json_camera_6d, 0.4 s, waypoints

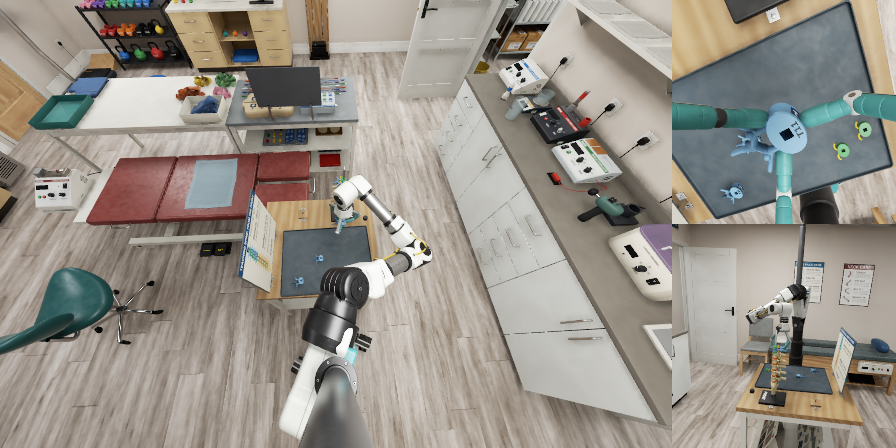R 32 2 1140, -1 40 92, 66 69 -30, 29, tips 0 -21 166, 18 11 167, -18 10 167. Base. Head -69 61. Camera 2030, 0 -47 -88
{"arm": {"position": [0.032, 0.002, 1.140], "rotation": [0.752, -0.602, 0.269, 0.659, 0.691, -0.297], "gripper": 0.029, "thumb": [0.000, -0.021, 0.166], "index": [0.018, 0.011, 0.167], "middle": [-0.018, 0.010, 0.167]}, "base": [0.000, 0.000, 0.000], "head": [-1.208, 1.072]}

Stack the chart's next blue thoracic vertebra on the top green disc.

{"arm": {"position": [0.037, -0.155, 1.043], "rotation": [0.806, -0.555, 0.204, 0.591, 0.759, -0.273], "gripper": 0.014, "thumb": [0.000, -0.014, 0.163], "index": [0.009, 0.006, 0.162], "middle": [-0.009, 0.005, 0.162]}, "base": [0.000, 0.000, 0.000], "head": [-1.209, 1.072]}
